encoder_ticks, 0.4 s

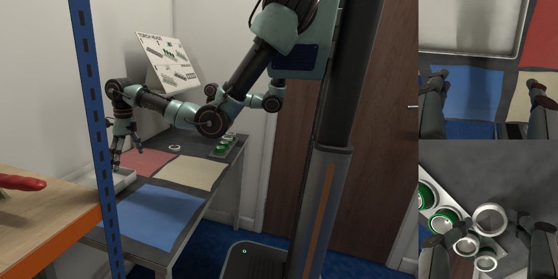R joints 1 16 101 16 -101 41, 421 -316 824, 0 0 -100, 79 -61 0, 54, tips 0 -34 145, 12 37 147, -12 37 147. L joints 25 0 82 0 -106 90, 544 237 880, 0 0 -100, 0 -100 0, 126, tips 0 75 145, 12 -74 147, -12 -74 147. Torso joints 785. Base. Camera 58 830 1216, 29 -89 -34, -95 -32 3
2057,2225,3196,2228,896,2509,54,0,-34,145,12,37,147,-12,37,147,2328,2048,2978,2047,837,3072,126,0,75,145,12,-74,147,-12,-74,147,785,0,0,2048

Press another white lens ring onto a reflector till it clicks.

1997,2197,3271,2201,881,2361,39,0,-26,143,12,31,146,-12,31,146,2328,2048,2978,2047,837,3072,126,0,75,145,12,-74,147,-12,-74,147,785,0,0,2048
